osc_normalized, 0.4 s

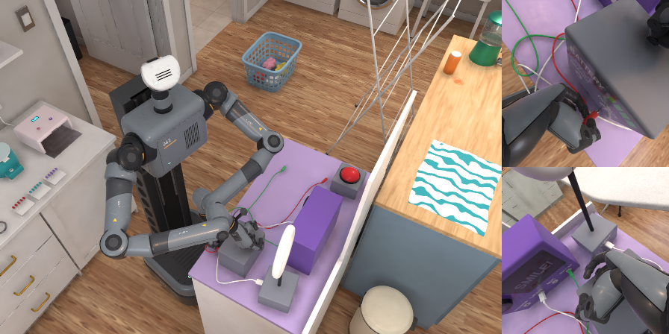R 520 -3 993, 6 81 -58, 69 -45 -57, 15, tips 17 25 108, 26 69 109, 6 44 75, -13 40 66. L 390 -123 881, 38 -70 -61, -13 -69 71, 0, tips 30 -32 108, 24 -53 111, 6 -45 64, -13 -41 57. Base. Camera 1041 -643 2421, -41 47 -78, 75 67 1

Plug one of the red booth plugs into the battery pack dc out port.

[0.004, -0.001, -0.050, 0.000, 0.000, 0.000, 0.67, 0.000, 0.000, 0.000, 0.000, 0.000, 0.000, 0.000, 0.000, 0.000, 0.000, -0.008, -0.002, 0.000, 0.000, 0.000, 0.000, 0.000, 0.000, 1.00, 0.000, 0.000, 0.000, 0.000, 0.000, 0.000, 0.000, 0.000, 0.000, 0.000, 0.000, 0.000, 0.001, 0.000, -0.001]
